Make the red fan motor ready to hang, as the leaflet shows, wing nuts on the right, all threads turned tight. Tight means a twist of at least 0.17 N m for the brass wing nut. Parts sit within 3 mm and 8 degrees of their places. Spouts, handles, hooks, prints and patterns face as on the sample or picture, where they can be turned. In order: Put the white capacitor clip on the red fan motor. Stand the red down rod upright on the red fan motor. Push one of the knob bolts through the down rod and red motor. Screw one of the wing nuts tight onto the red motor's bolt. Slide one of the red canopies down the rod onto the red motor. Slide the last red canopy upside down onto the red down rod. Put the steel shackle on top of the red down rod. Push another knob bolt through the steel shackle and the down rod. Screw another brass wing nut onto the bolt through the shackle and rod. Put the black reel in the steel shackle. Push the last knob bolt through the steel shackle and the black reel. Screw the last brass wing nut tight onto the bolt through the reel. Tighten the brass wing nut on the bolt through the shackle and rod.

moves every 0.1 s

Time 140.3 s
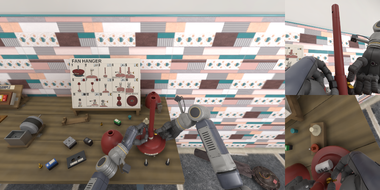C536 R514631350409536478521584550002t518534606i519557608m507545563r490543556l478542551e574624279 L507631353582533547500582442005t519468607i519440608m506455563r490457556l478459551e441639242 E500536

R500497501t499500500i501500500 Lt499485493i503517489
R503497501509497499500t499498500i500502500 L501500499495500500500
R506498501523494497500t500496500i500503500 L501500499487500500500
R508499500531492495500i500503500 L500500499483500500500
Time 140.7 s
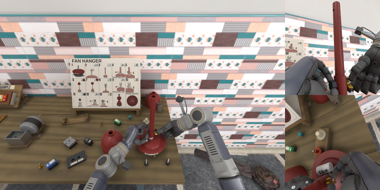C536 R516631351412543481519570569005t517532606i519559608m507545563r490543556l478542551e574626275 L508631353582539542500574432005t518468607i518440608m506455563r490457556l478459551e441639242 E500536

R509500499532492494500t500499500i499504500m500499503r500499502l500499502 L500500499482500500500e499500502
R508500499532492496500m500499506r500497504l501498503 L500500499482500500500
R505500500533490497500m500500507r500498507l501498506 L500499499482500500500
R502500500534488498500m500500506r500500504l501499503 L500499499481500500500
